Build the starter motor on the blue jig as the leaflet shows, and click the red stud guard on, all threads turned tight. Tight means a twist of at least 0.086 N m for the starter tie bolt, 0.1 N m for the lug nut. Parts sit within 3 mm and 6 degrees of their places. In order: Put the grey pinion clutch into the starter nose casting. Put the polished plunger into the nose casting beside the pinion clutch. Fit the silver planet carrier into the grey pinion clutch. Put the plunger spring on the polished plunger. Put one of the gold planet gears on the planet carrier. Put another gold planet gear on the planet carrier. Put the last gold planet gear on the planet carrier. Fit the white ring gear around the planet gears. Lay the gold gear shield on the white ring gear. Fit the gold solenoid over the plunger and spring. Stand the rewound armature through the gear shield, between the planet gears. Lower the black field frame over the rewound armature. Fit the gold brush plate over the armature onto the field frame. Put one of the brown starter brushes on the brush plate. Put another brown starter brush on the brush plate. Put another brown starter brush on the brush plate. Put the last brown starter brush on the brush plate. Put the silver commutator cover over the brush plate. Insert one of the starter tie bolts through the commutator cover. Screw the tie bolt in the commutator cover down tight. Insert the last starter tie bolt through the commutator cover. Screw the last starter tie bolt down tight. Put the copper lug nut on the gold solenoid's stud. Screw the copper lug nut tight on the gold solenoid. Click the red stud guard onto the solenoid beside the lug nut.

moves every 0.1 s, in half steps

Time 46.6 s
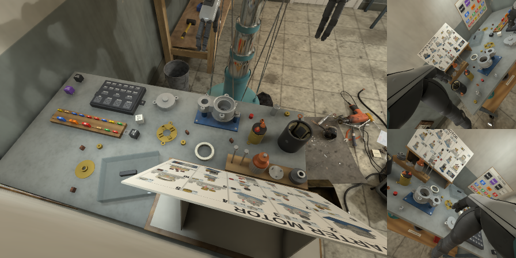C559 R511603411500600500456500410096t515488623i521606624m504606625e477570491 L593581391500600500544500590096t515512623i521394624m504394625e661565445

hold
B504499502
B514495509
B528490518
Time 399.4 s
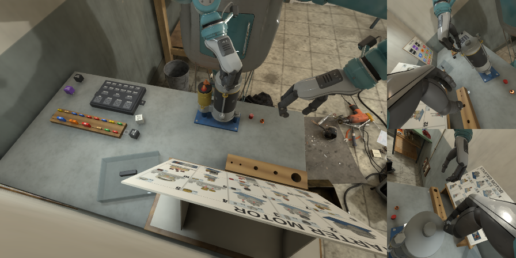C559 R521602352501600499544499410000t514536624i516558626m507544565e443536397 L563599325500600500600500498036t515479624i524428625m506428625e637562370

R500500500500556500500t501505498i500495498
R500500500500502500500t499500500i500499500m500500502
R497500499500450500500t499499500i500501500
R497500499500420500500t499499500i500502500
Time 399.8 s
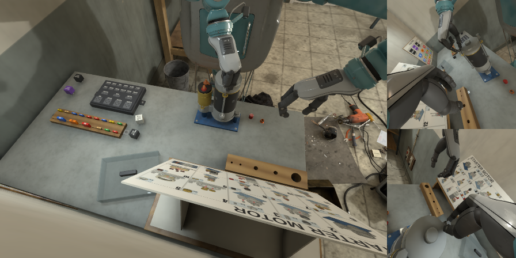C559 R521602352500600499529499404002t514535624i516559626m507544565e445536396 L563599325500600500600500498036t515479624i524428625m506428625e637562371

R498500501499410498500t500498500i500502500e443538511
R500500500501410497500t500497500i500502500
R499500498501412497500t500495500i500503500
R501500497499410498500t500497500i500503499e483600480
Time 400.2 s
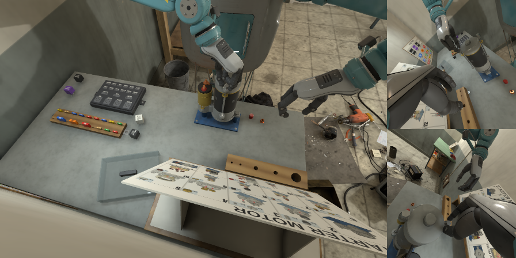C559 R521602352501600500580499440006t514532624i516563626m507544566e435546397 L563599325500600500600500498036t515479624i524428625m506428625e637562370

R499500498498408501500m500500501e505610470
R497502499500404500500i499501500m500500502
R500502500500398500500t501499500
R502500499499394498500i500499500m500500502e577520466
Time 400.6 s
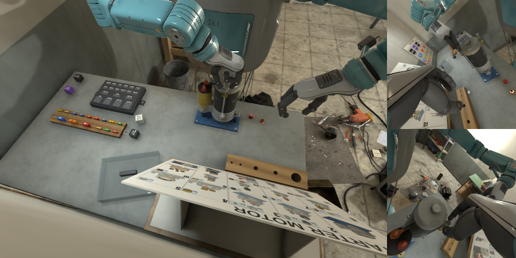C559 R520602352502600501600498503009t514530624i515565626m507544567e441564391 L563599325500600500600500498036t515479624i524428625m506428625e637562370

R502500499497392499500i500499500m500500502
R502498499497402499500t500502500i500497499m499499506
R500502500500422500500t501506499i501493498m499499504e588492480
R500500500501448502500t500501500i500498500m500500504
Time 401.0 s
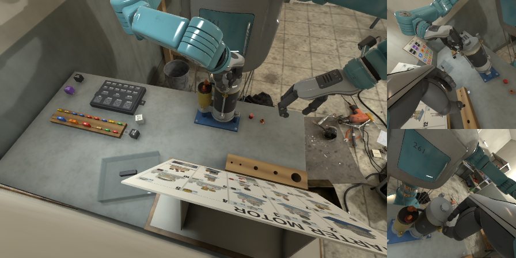C559 R521602352503600502576497565005t515532624i516562625m506543572e459564385 L563599325500600500600500498036t515479624i524428625m506428625e637562371

R499500498499476503500t500503499i500496499m500500501
Rt500498501i499502501m500500502
hold
hold
R500500500i500501500
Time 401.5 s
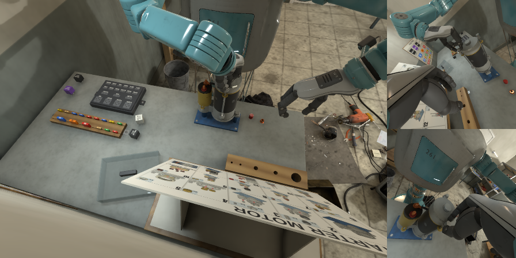C559 R521602352501600502568498573006t515531625i515562625m506543575e464563384 L563599325500600500600500498036t515479624i524428625m506428625e637562371

hold
hold
R500500500500502500500t500505500i500497500e493492504
R500500500500504500500t500506500i500496500e492490502
R499500498500510500500t500506500i500496500e486494503
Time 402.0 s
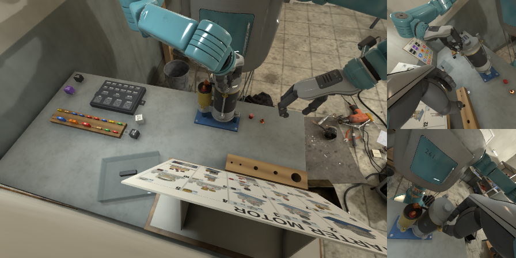C559 R521602352501600502569498572002t515534625i516560625m506543575e463562384 L563599325500600500600500498036t515479624i524428625m506428625e637562370

R500500500500520500500
R500500500498546501500t500504499i501496499m500500499
R500500500498572501500t500508497i501492497m500500497
R498500501500594500500t501511496i501490496e400484533
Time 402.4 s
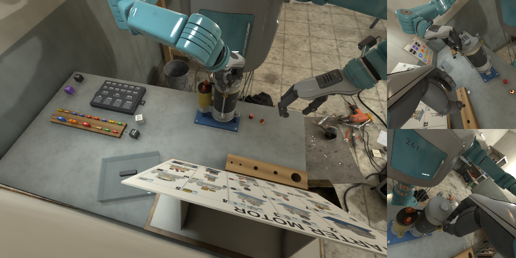C559 R521602352501600501588499548000t515536625i516559625m506543574e452562387 L563599325500600500600500498036t515479624i524428625m506428625e637562370

R498500501499606498500i501490497m500500497
R498500501499606498500m500500497
R500500500501600497500m500500497e449438537
R500500500501594497500t502509497m500500497
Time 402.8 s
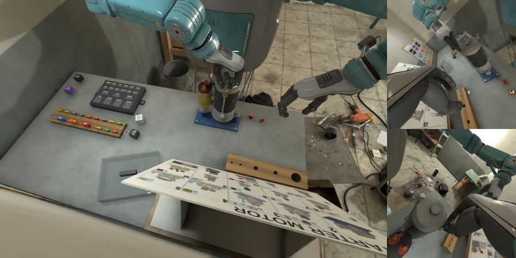C559 R521602352501600500599499485000t515537624i516559626m506544570e437553394 L563599325500600500600500498036t515479624i524428625m506428625e637562371

R500500500500586500500
R500500500500582500500m500500497
R500500500500582500500
R500500500500584500500m500500497e533466499
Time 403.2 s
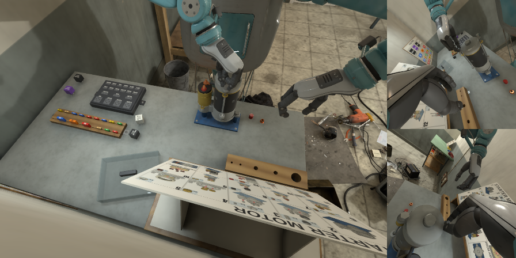C559 R521602352501600499567499426000t515537624i516559626m506544567e439536399 L563599325500600500600500498036t515479624i524428625m506428625e637562370

R500500500500584500500
R500500500499586498500m500500497
R499500498499574498500t502506498i501493498m500500499
R500500500500524500500t499502499i500498499m500500501
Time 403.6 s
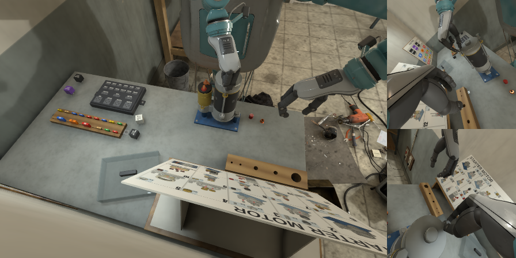C559 R521602352500600498516498401000t515536624i516559626m507544564e449532397 L563599325500600500600500498036t515479624i524428625m506428625e637562370

R499500498500470500500t499500500i500501500
R497500499502430499500t499499500i500502500
R497500499502412499500t499498500i500502500e438534511
R500500500499408498500t499497500i500502500
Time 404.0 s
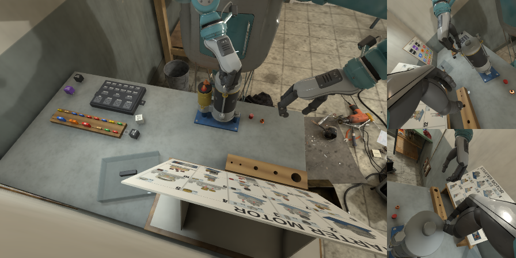C559 R521602352500600499544499410002t514535624i516561626m507544565e441537398 L563599325500600500600500498036t515479624i524428625m506428625e637562370

R502500499499412498500t499495500i499504500
R502500499499416498500e475588481
R501500497499412498500i499501500m500500502e490618471 Le500498500
R496502497500408500500t501499500m500501503
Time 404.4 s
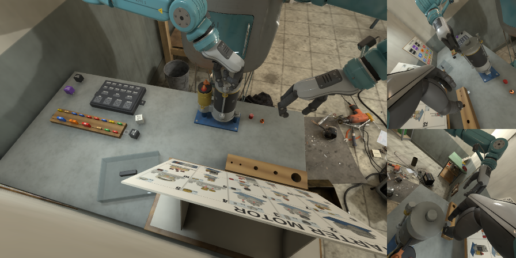C559 R521602352502600500592498460009t513530624i515565626m507544566e435554395 L563600325500600500600500498036t515479624i524428625m506428625e637563370

R497500499498400501500i500499500m500500504
R501502502498396501500m500501504
R502500499499392498500t501500500
R501500497500396500500t501501500i500498500m500500502
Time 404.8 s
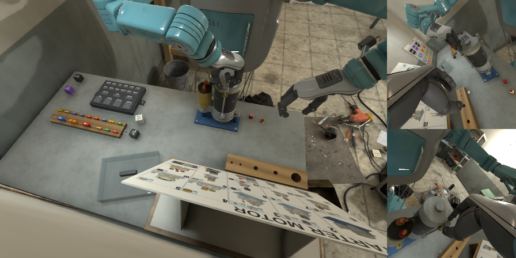C559 R520602352502600501595498531009t514530624i515564626m507545570e447565388 L563599325500600500600500498036t515479624i524428625m506428625e637562371

R502500499500412500500m499500502
R501500502498432501500e578482485
R500500500498462501500m500500502
hold
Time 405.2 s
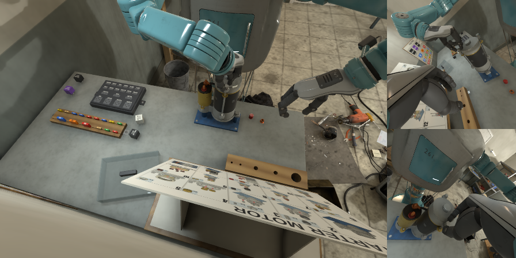C559 R521601352502600502569497572007t515531624i515563626m506544572e463564384 L563599325500600500600500498036t515479624i524428625m506428625e637562371

hold
Rm500499501
hold
hold
R500500500498502501500t500502500i500496500
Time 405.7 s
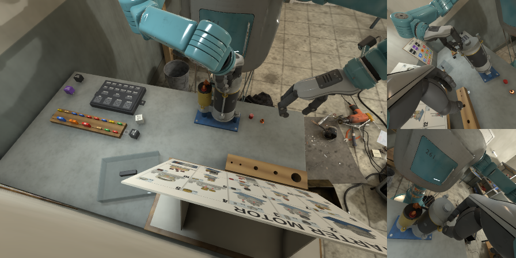C559 R521602352502600502569497573007t515531624i515562626m506543574e463564384 L563599325500600500600500498036t515479624i524428625m506428625e637562371

R500500500498504501500t500505500i501493500e492492502
R500500500500510500500e486492503
R498502501500520500500t500504500i500497499e476496501
R497502499500546500500t500501500i501495499
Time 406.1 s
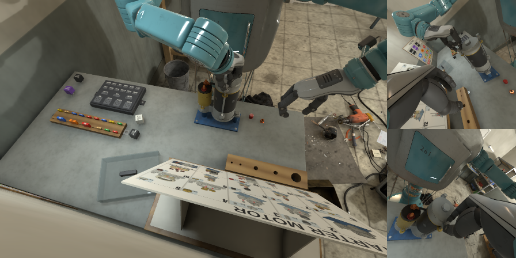C559 R521601352501600501576498565001t515535625i516559626m506543574e460563385 L563599325500600500600500498036t515479624i524428625m506428625e637562371

R497502499500572500500t501505498i501492497m500500499
R497502499500594500500t501508497i502488496m500500497e404492528
R497502499500608500500t502510496i502486495
R497502499500608500500t502510497i502487496m500500497e420454541
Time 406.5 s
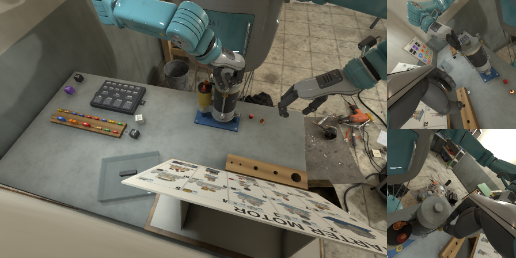C559 R521602352501600500600499502000t515536624i516558626m506543571e442561390 L563599325500600500600500498036t515479624i524428625m506428625e637562371

R497500499501602497500m500500497
R497500499501594497500t501509498m500500497
R497500499499588498500m500500497e491422527
R498500501500584500500
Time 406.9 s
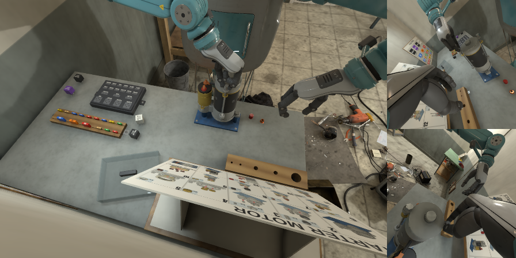C559 R521602352502600499581498441000t515536624i516558626m507544568e435547397 L563599325500600500600500498036t515479624i524428625m506428625e637562371

R498502501500584500500t501509497m500500497e527440509
R498502501500586500500e529476494
R497500499500588500500
R498500501499588503500m500500497
